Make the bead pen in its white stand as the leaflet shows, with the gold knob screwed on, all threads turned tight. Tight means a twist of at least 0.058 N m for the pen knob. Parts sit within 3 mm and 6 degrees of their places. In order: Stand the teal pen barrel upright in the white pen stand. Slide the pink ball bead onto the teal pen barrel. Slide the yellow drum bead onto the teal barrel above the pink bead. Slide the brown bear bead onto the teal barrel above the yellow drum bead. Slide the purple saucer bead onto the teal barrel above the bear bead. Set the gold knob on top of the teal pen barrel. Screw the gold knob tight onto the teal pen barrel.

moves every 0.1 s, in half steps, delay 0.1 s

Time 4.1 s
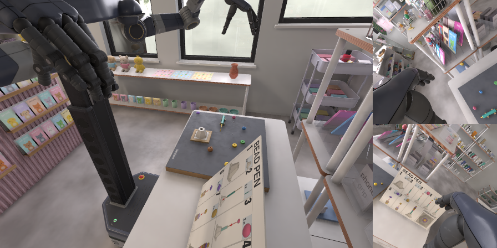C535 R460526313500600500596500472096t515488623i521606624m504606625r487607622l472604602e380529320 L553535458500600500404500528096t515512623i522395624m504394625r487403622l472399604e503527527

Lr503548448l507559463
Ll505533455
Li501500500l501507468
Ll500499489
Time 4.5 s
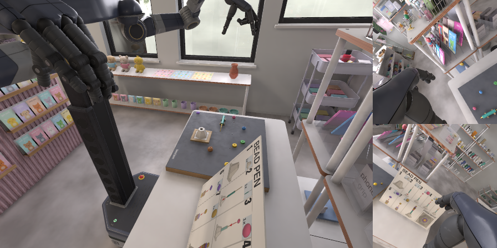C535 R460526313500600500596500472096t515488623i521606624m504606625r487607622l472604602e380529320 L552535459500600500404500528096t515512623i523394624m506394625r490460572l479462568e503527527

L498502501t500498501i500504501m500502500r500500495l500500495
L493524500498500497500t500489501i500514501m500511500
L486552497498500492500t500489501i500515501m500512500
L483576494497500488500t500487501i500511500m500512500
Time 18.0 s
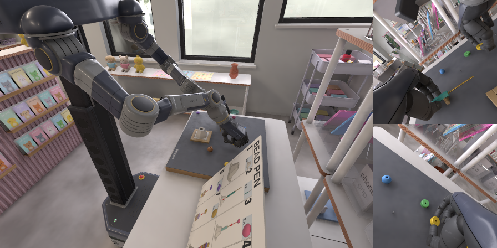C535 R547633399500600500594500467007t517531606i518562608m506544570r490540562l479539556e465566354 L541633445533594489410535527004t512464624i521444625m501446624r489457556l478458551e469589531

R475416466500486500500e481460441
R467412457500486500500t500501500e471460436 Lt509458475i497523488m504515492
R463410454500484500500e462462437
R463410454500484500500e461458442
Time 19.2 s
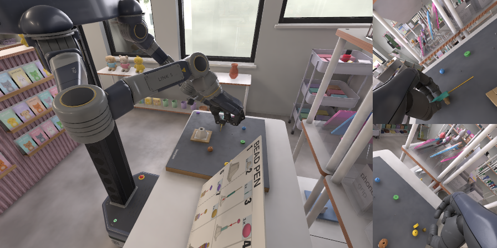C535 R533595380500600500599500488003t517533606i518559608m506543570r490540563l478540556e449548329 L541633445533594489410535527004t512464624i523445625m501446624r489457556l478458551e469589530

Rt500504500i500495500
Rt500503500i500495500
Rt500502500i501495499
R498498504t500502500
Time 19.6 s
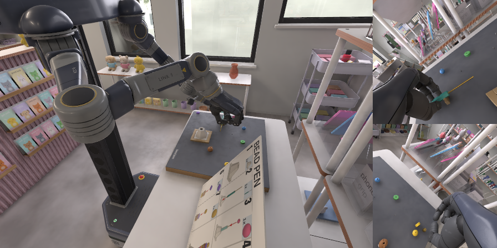C535 R533595380500600500599500488000t517537606i519554608m506543574r490540566l478539559e449548329 L541633445533594489410535527004t512464624i523445625m502446624r489457556l478458551e469589530

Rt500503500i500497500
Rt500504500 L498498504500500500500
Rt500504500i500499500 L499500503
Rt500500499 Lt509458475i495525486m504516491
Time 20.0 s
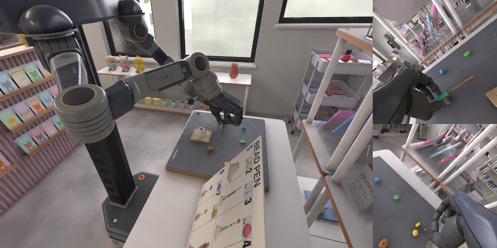C535 R533595380500600500599500488000t517540607i519552608m506543574r490541566l478539559e449548329 L541633444533594489410535527004t513464624i523444625m501446624r489457556l478458551e469589530

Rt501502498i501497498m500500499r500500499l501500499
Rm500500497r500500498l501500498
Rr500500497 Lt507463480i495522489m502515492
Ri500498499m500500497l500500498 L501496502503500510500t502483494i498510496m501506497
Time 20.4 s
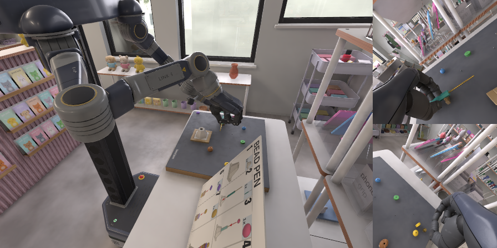C535 R533595380500600500599500488000t518540606i520551608m507544571r490540564l479539558e449548329 L541633445533594490410535527004t514464624i524445625m503445625r489457556l478458551e469589530

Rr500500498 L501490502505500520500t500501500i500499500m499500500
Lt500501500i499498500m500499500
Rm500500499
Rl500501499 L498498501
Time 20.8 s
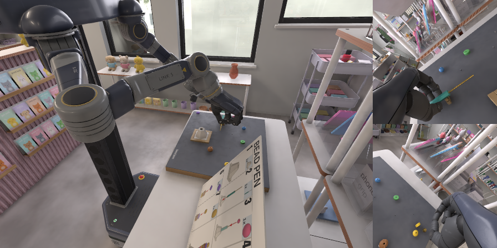C535 R533595380500600500599500488000t518540606i519551608m507544570r490540562l479539556e449548329 L541632445524597492407526528009t513467624i524442625m503443625r489457556l478458551e474586530

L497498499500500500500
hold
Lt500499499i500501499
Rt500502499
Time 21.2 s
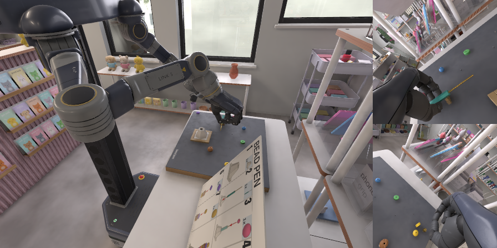C535 R533595380500600500599500488000t518540606i519551608m507544569r490540562l479540556e449548329 L541632445524597492407526528009t513467624i524442625m503443625r489457556l478458551e474586530

Rt500497500i500503500m500500501l500499501 L498494501t502498500m502500500r501503510l501503509
Rt500491501i499512500m500500502r500500502l500499503 L498488501t502494499i500502500m503501499r501503509l501503508
Rt500488501i498516500m500500505l501498503 L498476501498500504500t502490498i499503499m503503498r500501504l501501504
Rt500489500i498514500m500499503 L497466499495500508500t501491498i499504499r500500497l501499498
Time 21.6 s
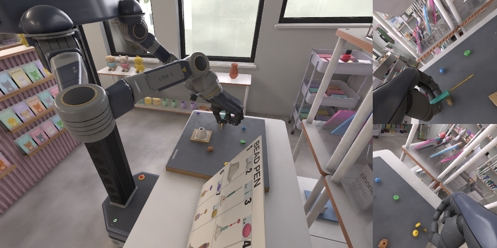C535 R533595380500600500599500488005t517532607i518561608m507543572r490540564l479539558e449548329 L541629445523597491407525527008t515465624i524442625m505442625r490460564l479461558e475585531

Rm500500503r500500502l500500502 L495466499489502516500t501493498r500500497
L492472495483502526500r500500497l500500498
L490476492478502530500r500500497l500500498
L486480488478500530500l500500498e515476510
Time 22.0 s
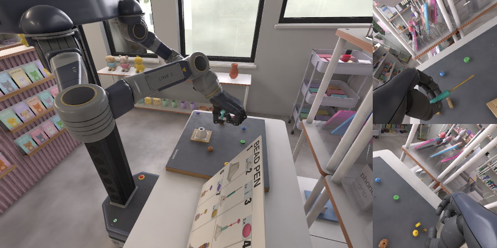C535 R533595380500600500599500488015t518526606i517569608m507543574r490540565l478539560e449548329 L540623443506598479404512527007t515465624i523442625m506442625r490460560l479460555e478580533

L483484487478498530500r500499497l500499498e514480508
Rr500500501 L482488485476498531500
L482490485475498529500
L482488485474496527500r499499499l500499498
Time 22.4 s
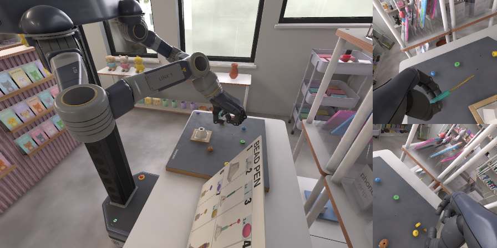C535 R533595380500600500599500488015t518526606i517569608m507543574r490540566l478539560e449548329 L535620439485592463403494525007t515465624i523442625m506442625r490459557l478459553e479578535

L479490485473494525500
L477490486472494524500
L476490484471494522500r500499499
L475490482469492519500e469522500
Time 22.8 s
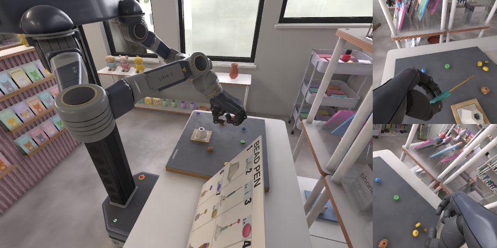C535 R533595380500600500599500488015t518526606i517569608m507543574r490540566l478539560e449548329 L530618435472577443404482523007t515465624i523442625m506442625r490458556l478458551e475582535

L475490482467492515500
L474490483466494513500
L471492483465494512500
L472492480465492507500
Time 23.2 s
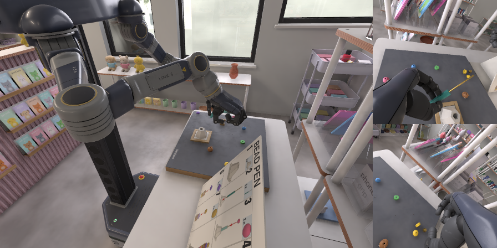C535 R533595380500600500599500488015t518526606i517569608m507543574r490540566l478539560e449548329 L525615430468557424405477523007t515465624i523442625m506442625r490457556l478458551e464589534

L472492480464494503500
L473492481462496499500
L474492483462496499500
L474494480463496497500
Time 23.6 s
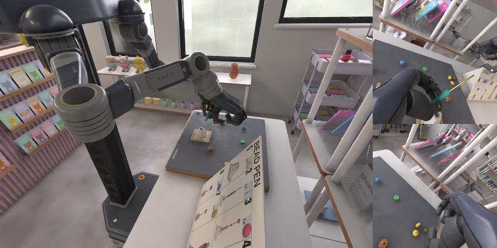C535 R533595380500600500599500488015t518526606i517569608m507543574r490540566l478539560e449548329 L519612425471533410405483525007t515465624i523442625m506442625r490457556l478458551e449597529

L474494480464498494500
L474494480464502494500e451528453
L478500483464502491500e467520457
L483506487467502492500e477518458
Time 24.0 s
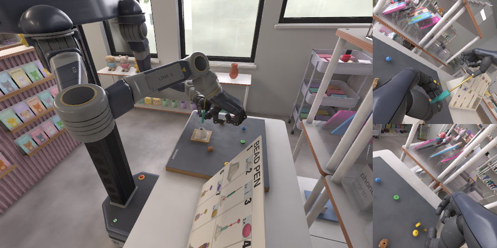C535 R533595380500600500599500488015t518526606i517569608m507543574r490540566l478539560e449548329 L515611421473508404404495527007t515465624i523442625m506442625r490457556l478458551e438603519

L489502493480502493500e489510474
L495500499
hold
hold
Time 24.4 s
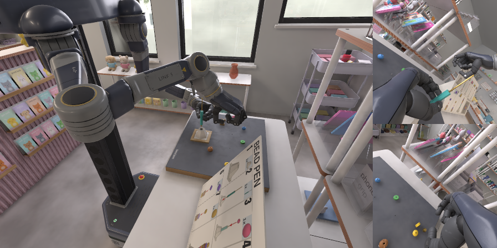C535 R533595380500600500599500488015t518526606i517569608m507543574r490540566l478539560e449548329 L514611420472500404404500528007t515465624i523442625m506442625r490457556l478458551e436605515

hold
hold
L497498502
hold
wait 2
